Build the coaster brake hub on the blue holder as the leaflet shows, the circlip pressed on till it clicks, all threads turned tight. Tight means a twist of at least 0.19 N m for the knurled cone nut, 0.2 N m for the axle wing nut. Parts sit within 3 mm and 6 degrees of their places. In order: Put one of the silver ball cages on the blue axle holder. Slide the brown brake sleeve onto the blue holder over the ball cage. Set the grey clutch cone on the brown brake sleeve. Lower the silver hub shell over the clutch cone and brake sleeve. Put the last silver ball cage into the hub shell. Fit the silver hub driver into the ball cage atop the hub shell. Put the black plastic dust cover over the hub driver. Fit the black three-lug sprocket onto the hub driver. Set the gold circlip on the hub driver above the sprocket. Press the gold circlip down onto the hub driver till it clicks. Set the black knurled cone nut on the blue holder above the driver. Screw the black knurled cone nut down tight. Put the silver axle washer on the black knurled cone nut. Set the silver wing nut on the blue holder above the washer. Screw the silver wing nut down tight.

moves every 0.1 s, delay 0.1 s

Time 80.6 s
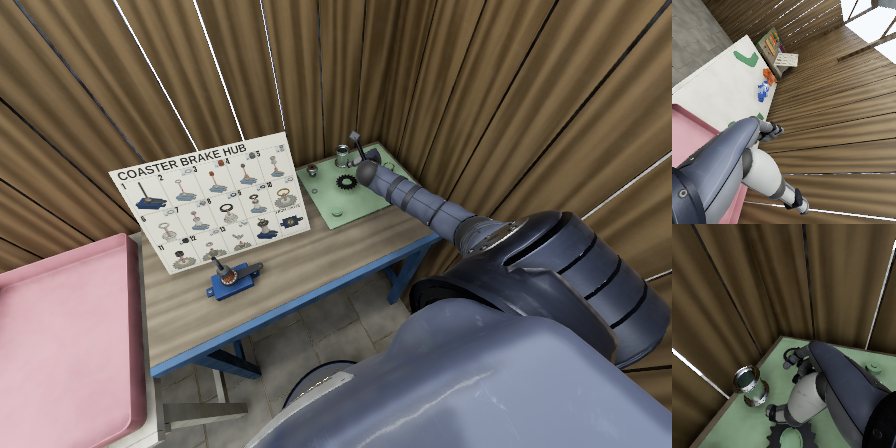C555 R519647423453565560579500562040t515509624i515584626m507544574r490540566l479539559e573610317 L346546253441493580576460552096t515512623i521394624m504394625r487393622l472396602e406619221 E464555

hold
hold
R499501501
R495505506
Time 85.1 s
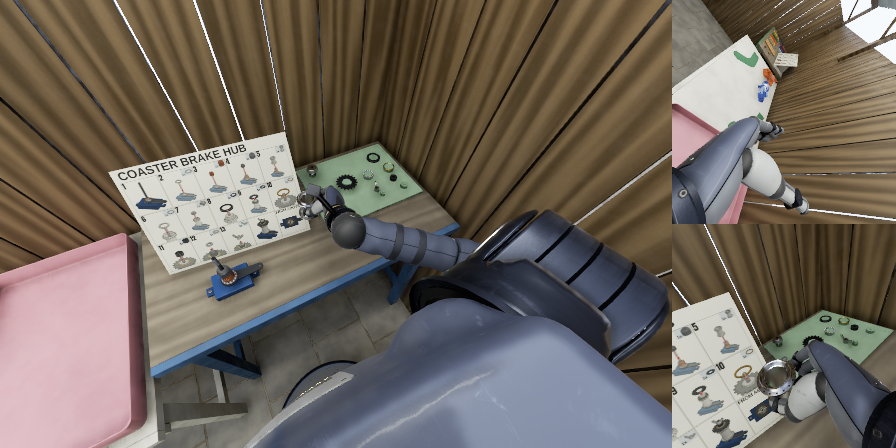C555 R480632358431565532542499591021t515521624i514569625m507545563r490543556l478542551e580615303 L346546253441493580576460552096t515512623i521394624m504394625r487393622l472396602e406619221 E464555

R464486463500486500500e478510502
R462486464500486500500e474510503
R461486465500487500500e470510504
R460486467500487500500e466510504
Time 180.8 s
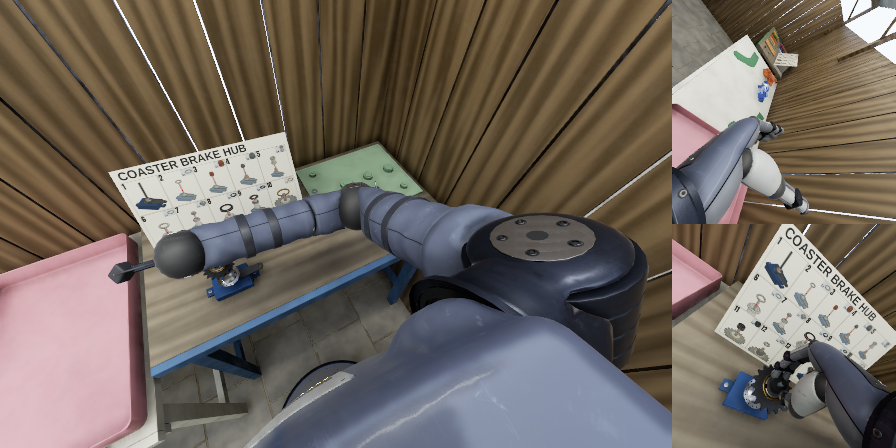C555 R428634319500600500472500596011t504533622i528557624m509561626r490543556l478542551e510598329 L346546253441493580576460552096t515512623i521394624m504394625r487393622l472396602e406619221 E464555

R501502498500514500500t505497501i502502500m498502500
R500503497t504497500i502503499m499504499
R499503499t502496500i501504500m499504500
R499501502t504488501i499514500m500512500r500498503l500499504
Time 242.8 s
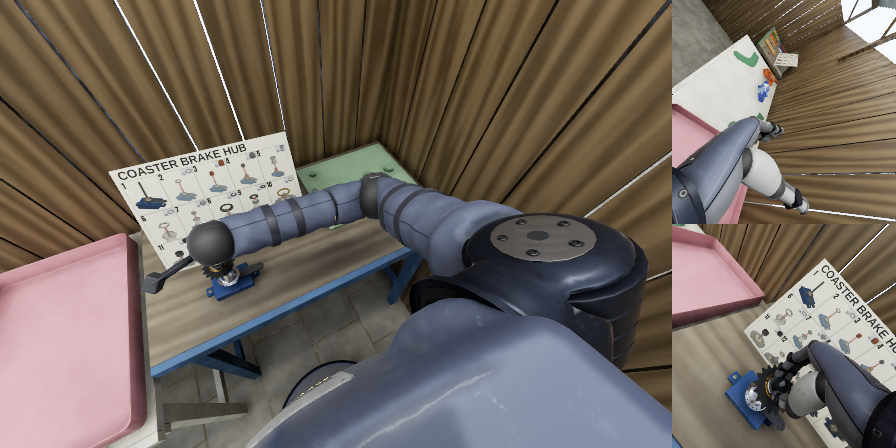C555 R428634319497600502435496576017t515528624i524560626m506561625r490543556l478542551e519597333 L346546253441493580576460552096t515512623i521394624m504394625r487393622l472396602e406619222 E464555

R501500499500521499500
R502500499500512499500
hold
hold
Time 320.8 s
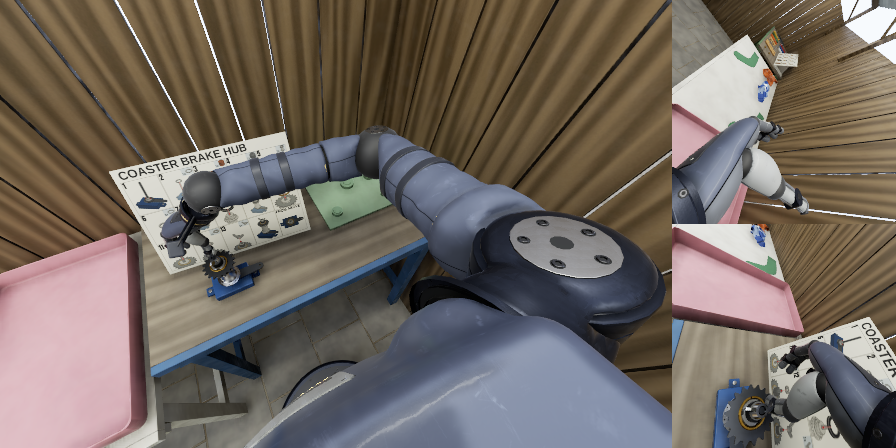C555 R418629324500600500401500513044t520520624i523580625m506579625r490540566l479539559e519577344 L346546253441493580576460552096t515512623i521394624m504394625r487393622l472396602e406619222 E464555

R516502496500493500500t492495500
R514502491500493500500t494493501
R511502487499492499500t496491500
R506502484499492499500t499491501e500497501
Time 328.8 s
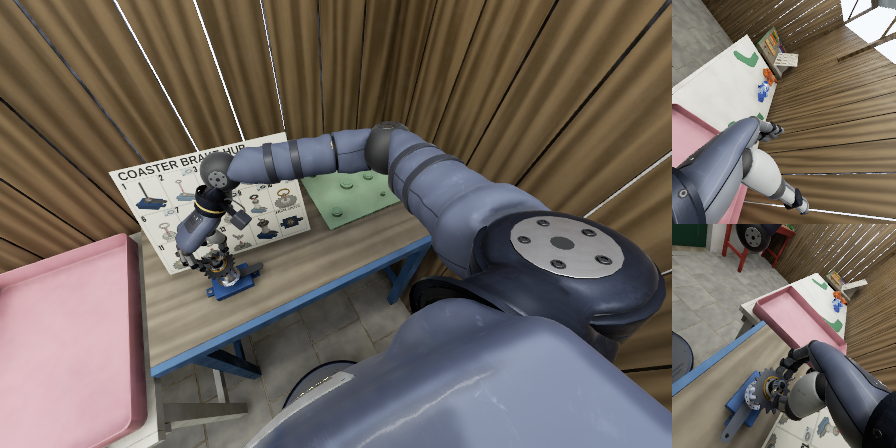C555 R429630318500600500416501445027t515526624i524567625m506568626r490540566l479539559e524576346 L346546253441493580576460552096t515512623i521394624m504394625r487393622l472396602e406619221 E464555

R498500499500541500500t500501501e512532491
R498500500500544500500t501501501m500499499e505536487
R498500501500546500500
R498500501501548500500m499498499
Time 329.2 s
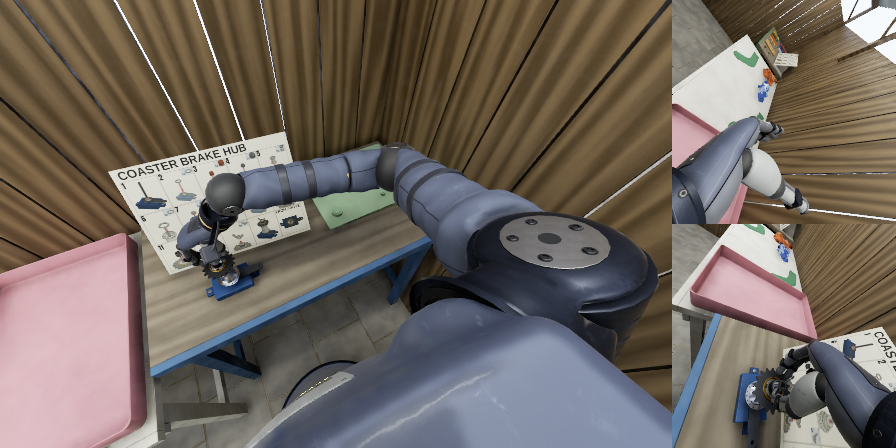C555 R428629318501600499400501506028t513525625i524567625m507569626r490540566l479539559e529585343 L346545253441493580576460552096t515512623i521394624m504394625r487393622l472396602e406619222 E464555

R498500502501550500500t503502500
R498500502501544500500t504502500
R499500502501533500500m498496499
R500500502500521500500t507504499
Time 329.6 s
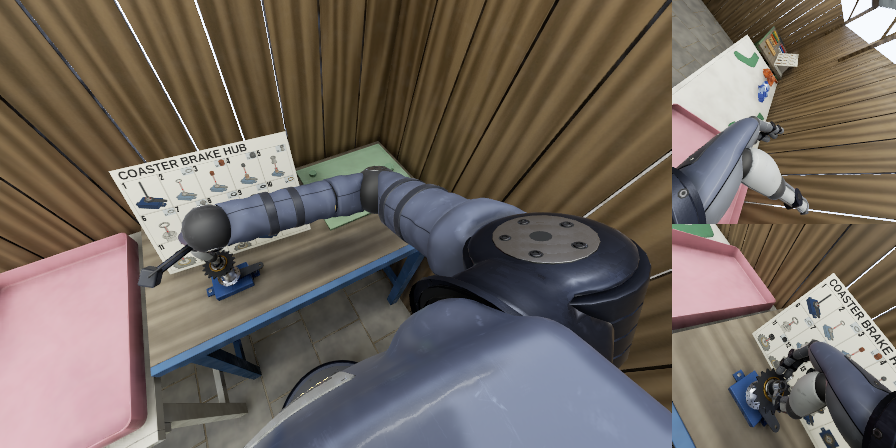C555 R427629318500600500425500566029t511524625i524567625m507570626r490540566l479539559e520594337 L346546253441493580576460552096t515512623i521394624m504394625r487393622l472396602e406619222 E464555

R501500502t508504499m498495498
R501500502501503500500t510505499
Rm498495498
Rt511506499m498495498
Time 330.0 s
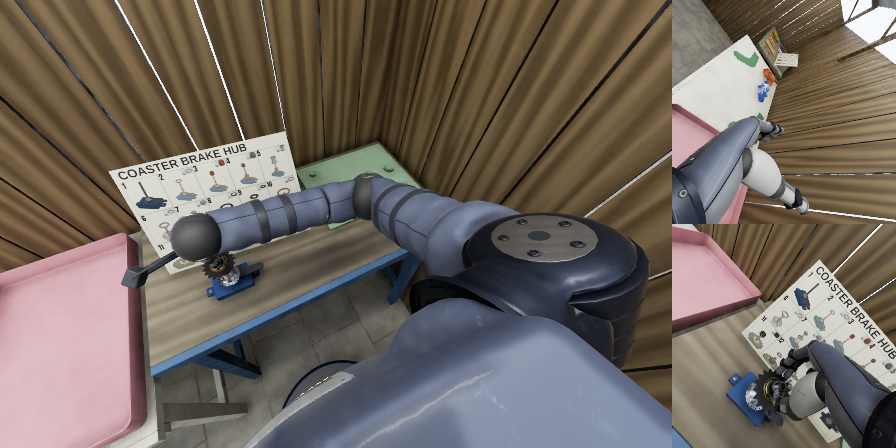C555 R427629318499600500434500575030t511524624i524567625m507569626r490540566l479539559e516596334 L346545253441493580576460552096t515512623i521394624m504394625r487393622l472396602e406619222 E464555

Rt511507499
R502500501500496500500t512507499m498494498
R502499501500489500500
R502499501500482499500t511508499
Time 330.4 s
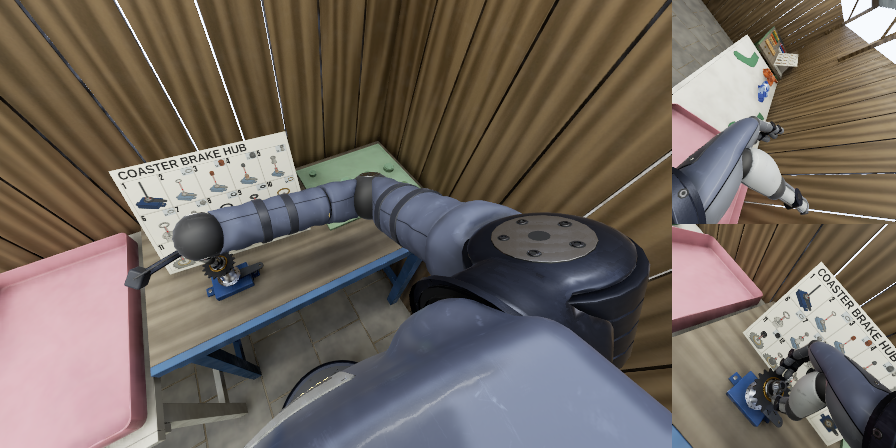C555 R427629318500600500430500571029t513525624i524567625m506569625r490540566l479539559e517595334 L346546253441493580576460552096t515512623i521394624m504394625r487393622l472396602e406619222 E464555

R501499501500476500500t510508499m498494498e516488512
R501497500500475500500
R501493500500478500500t505505499i500502500m499497499
R504484500498487502500t502494499i500510500m500507499
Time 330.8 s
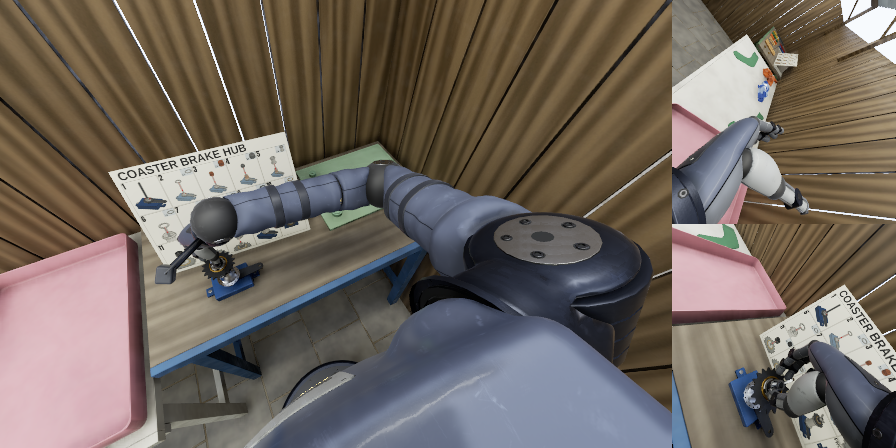C555 R428629318501600500410500544024t521528624i524567625m505566625r490540566l479539559e523591338 L346546253441493580576460552096t515512623i521394624m504394625r487393622l472396602e406619221 E464555

R508475500496499503500t500488499i500511500m500512499
R518477496493510506500t496486500m501513500
R529484491489518509500t493491501i500504500m501507501
R535489488486522510500
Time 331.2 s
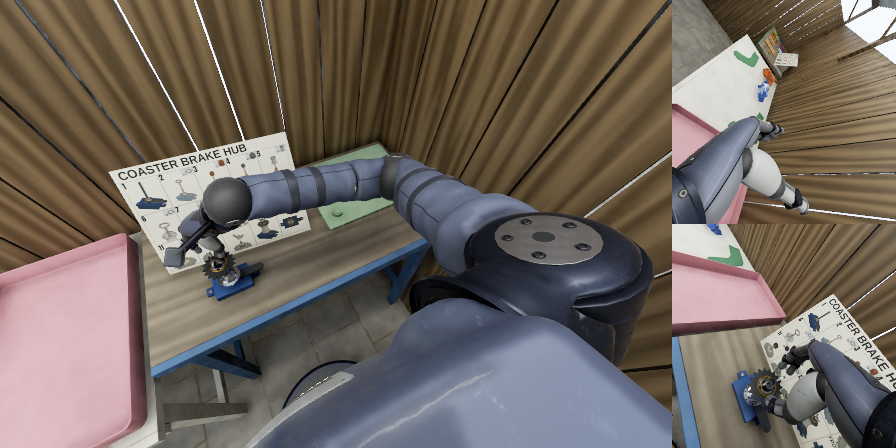C555 R433620317493599493412497547047t520517624i524578626m505578624r490540566l479539559e530589341 L346546253441493580576460552096t515512623i521394624m504394625r487393622l472396602e407619222 E464555

R535490487486523511500m501500501e536514494
R531492488487521510500t498500500
R526494490489517508500
R519495492492513506500
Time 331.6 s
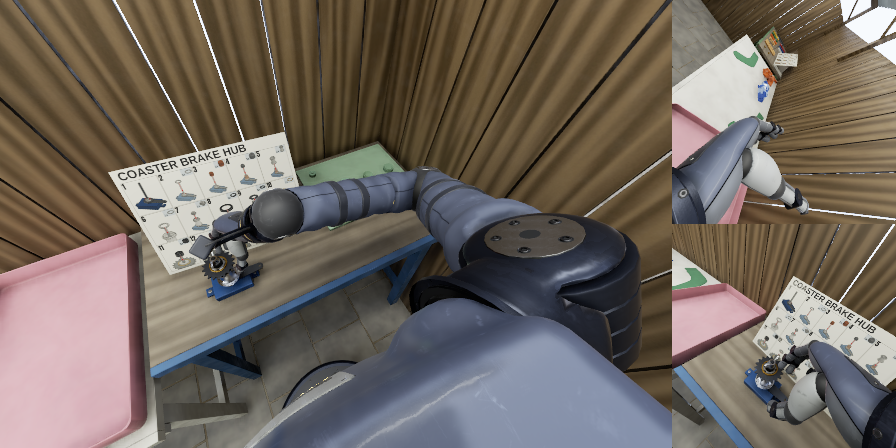C555 R446616311472594479433496574050t515514625i524579626m506579625r490540566l479539559e544596338 L346546253441493581576460552096t515512623i521394624m504394625r487393622l472396602e406619221 E464555

R512497495494509504500
R507499498
R502500499499501500500
hold
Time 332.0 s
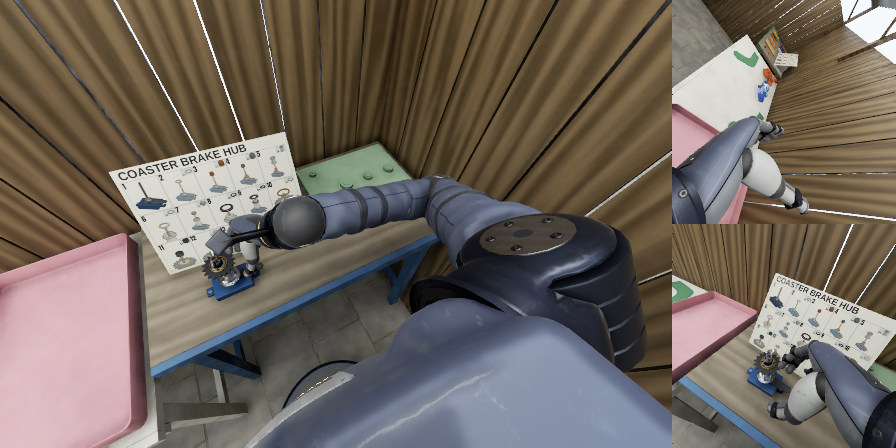C555 R451614309465591476441499581050t515514624i524579626m506579625r490540566l479539559e551598336 L346546253441493580576460552096t515512623i521394624m504394625r487393622l472396602e406619222 E464555

hold
hold
hold
hold
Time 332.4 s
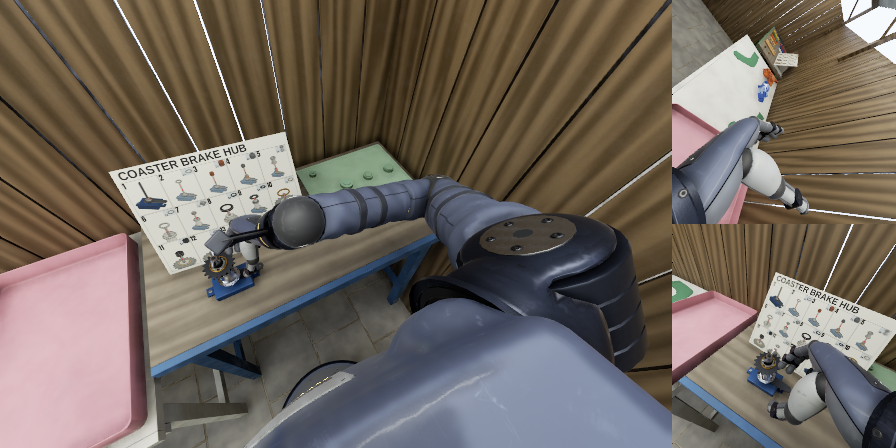C555 R451614309465591476442499581050t515514624i524579626m506579625r490540566l479539559e551599336 L346546253441493580576460552096t515512623i521394624m504394625r487393622l472396602e406619222 E464555

hold
hold
hold
hold
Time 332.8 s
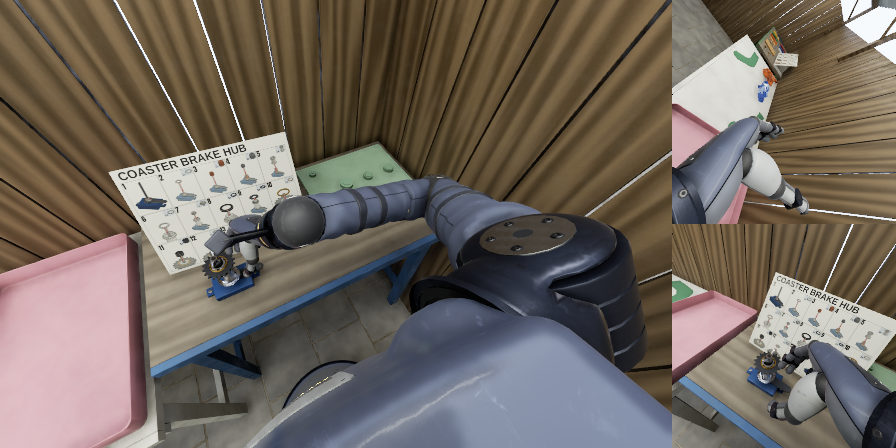C555 R451614309465591476442499581050t515514624i524579626m506579625r490540566l479539559e551599336 L346546253441493580576460552096t515512623i521394624m504394625r487393622l472396602e406619221 E464555

done
